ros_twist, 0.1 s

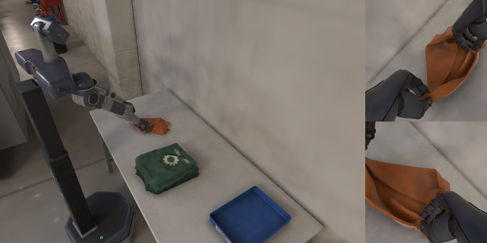R 538 44 17, 2 0 -100, 100 -3 2, 2, tips 17 43 121, 21 60 125, 4 61 124, -13 58 122, -27 60 109. L 549 240 60, 3 -2 -100, -88 47 -4, 0, tips 19 -47 121, 19 -62 126, 4 -56 125, -13 -52 121, -27 -54 109. Base. Camera -288 -1315 1231, 55 59 -59, 73 -68 -1

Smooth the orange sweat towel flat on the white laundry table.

right_twist: {linear: {x: 0.000, y: 0.000, z: 0.000}, angular: {x: 0.00, y: 0.00, z: 0.00}}
right_gripper: {position: 0.000}
right_thumb: {thumb_x: 0.000, thumb_y: 0.000, thumb_z: 0.000}
right_index: {index_x: -0.007, index_y: -0.008, index_z: -0.009}
right_middle: {middle_x: 0.000, middle_y: 0.000, middle_z: 0.000}
right_ring: {ring_x: 0.000, ring_y: 0.000, ring_z: 0.000}
right_little: {little_x: 0.000, little_y: 0.000, little_z: 0.000}
left_twist: {linear: {x: 0.000, y: 0.000, z: 0.000}, angular: {x: 0.00, y: 0.00, z: 0.00}}
left_gripper: {position: 0.000}
left_thumb: {thumb_x: 0.000, thumb_y: 0.000, thumb_z: 0.000}
left_index: {index_x: 0.000, index_y: 0.000, index_z: 0.000}
left_middle: {middle_x: 0.000, middle_y: 0.000, middle_z: 0.000}
left_ring: {ring_x: 0.000, ring_y: 0.000, ring_z: 0.000}
left_little: {little_x: 0.000, little_y: 0.000, little_z: 0.000}
cmd_vel: {linear: {x: 0.000, y: 0.000}, angular: {z: 0.00}}
